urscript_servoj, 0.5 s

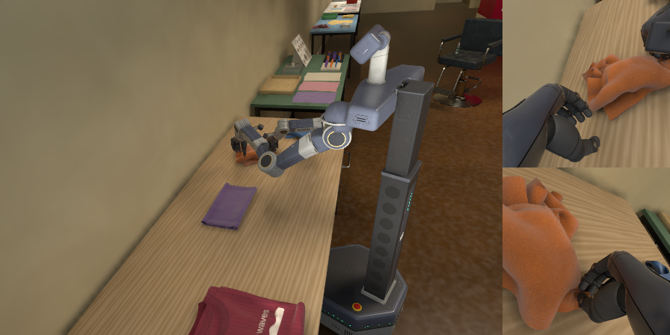R joints 9 48 -57 59 4 -73 67, 636 -105 838, 1 0 -100, 91 -41 1, 2, tips 16 41 121, 21 58 124, 4 58 124, -13 57 122, -28 59 109. L joints 23 61 -56 59 55 -63 -12, 664 123 941, 0 0 -100, -83 55 0, 31, tips 15 -24 124, 21 -70 125, 4 -70 125, -13 -71 122, -27 -72 109. Torso joints 620. Base. Camera -381 1224 1801, 57 -63 -54, -77 -63 -9
servoj([0.1576, 0.8352, -0.9962, 1.0235, 0.0767, -1.2678, 1.1647]) # right
rq_move(250) # right
set_thumb([0.016, 0.041, 0.121]) # right
set_index([0.021, 0.058, 0.124]) # right
set_middle([0.004, 0.058, 0.124]) # right
set_ring([-0.013, 0.057, 0.122]) # right
set_little([-0.028, 0.059, 0.109]) # right
servoj([0.4056, 1.0673, -0.9846, 1.0250, 0.9588, -1.0962, -0.2027]) # left
rq_move(173) # left
set_thumb([0.015, -0.024, 0.124]) # left
set_index([0.021, -0.070, 0.125]) # left
set_middle([0.004, -0.070, 0.125]) # left
set_ring([-0.013, -0.071, 0.122]) # left
set_little([-0.027, -0.072, 0.109]) # left
set_torso([0.620])
set_base([0.000, 0.000, 0.0000])

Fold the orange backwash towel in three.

servoj([0.1516, 0.8386, -0.9929, 1.0010, 0.0879, -1.2596, 1.1578]) # right
rq_move(255) # right
set_thumb([0.017, 0.053, 0.117]) # right
set_index([0.020, 0.049, 0.121]) # right
set_middle([0.005, 0.053, 0.123]) # right
set_ring([-0.013, 0.054, 0.122]) # right
set_little([-0.028, 0.055, 0.109]) # right
servoj([0.4031, 1.0691, -0.9839, 1.0199, 0.9603, -1.0954, -0.2045]) # left
rq_move(171) # left
set_thumb([0.015, -0.023, 0.124]) # left
set_ring([-0.013, -0.072, 0.122]) # left
set_base([0.000, 0.000, -0.0004])
